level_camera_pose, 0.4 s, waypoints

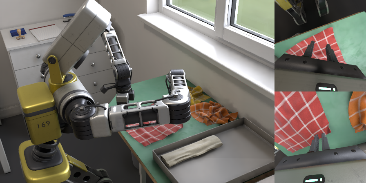R 129 828 1165, 0 100 0, 96 1 27, 11. L -94 811 1203, 0 100 0, 11 0 99, 39. Base. Camera 875, -3 50 86, 100 5 0
R532707541500600500596501527011 L477703551500600500511500599039 B500500500

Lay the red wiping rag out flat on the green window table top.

R536711545500600500600500502007 L479703546500600500486500599039
